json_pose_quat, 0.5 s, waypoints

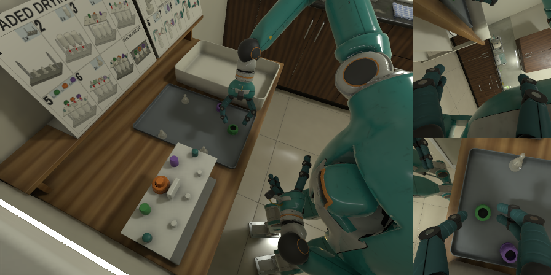R 306 -340 70, 10 39 -92, 96 -26 0, 52, tips 0 -35 145, 12 34 147, -12 34 147. L 159 -140 45, -31 -94 -12, -40 1 92, 126, tips 0 75 145, 12 -74 147, -12 -74 147. Base. Camera 472 116 630, -8 -56 -82, -100 8 4
{"right": {"position": [0.306, -0.340, 0.070], "rotation": [0.126, -0.779, -0.593, -0.162], "gripper": 0.052, "thumb": [0.000, -0.035, 0.145], "index": [0.012, 0.034, 0.147], "middle": [-0.012, 0.034, 0.147]}, "left": {"position": [0.159, -0.140, 0.045], "rotation": [0.662, 0.703, -0.259, 0.024], "gripper": 0.126, "thumb": [0.000, 0.075, 0.145], "index": [0.012, -0.074, 0.147], "middle": [-0.012, -0.074, 0.147]}, "base": [0.000, 0.000, 0.000]}

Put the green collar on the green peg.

{"right": {"position": [0.306, -0.341, 0.041], "rotation": [0.126, -0.776, -0.596, -0.161], "gripper": 0.053, "thumb": [0.000, -0.036, 0.145], "index": [0.012, 0.035, 0.147], "middle": [-0.012, 0.035, 0.147]}}
